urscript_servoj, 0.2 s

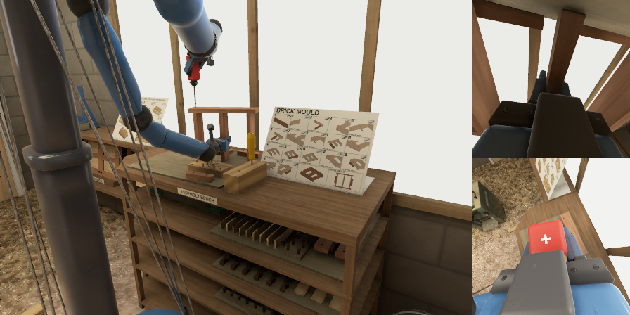R joints -45 65 42 33 -75 -47, 542 406 428, -2 72 -69, 100 3 1, 46. L joints -3 9 53 -126 -42 -46, 633 301 107, 87 49 0, -49 87 0, 22. Torso joints 772. Base. Camera -261 -782 455, 63 72 -30, 74 -67 -3
servoj([-0.7786, 1.1420, 0.7373, 0.5779, -1.3071, -0.8119]) # right
rq_move(130) # right
servoj([-0.0605, 0.1654, 0.9276, -2.1909, -0.7248, -0.8053]) # left
rq_move(195) # left
set_torso([0.772])
set_base([0.000, 0.000, 0.0000])

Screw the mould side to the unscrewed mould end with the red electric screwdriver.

servoj([-0.7823, 1.1494, 0.6510, 0.5717, -1.2579, -0.8390]) # right
rq_move(156) # right
servoj([-0.0606, 0.1761, 0.9154, -2.1747, -0.7286, -0.8164]) # left
rq_move(255) # left
set_torso([0.771])
set_base([0.000, 0.000, -0.0004])
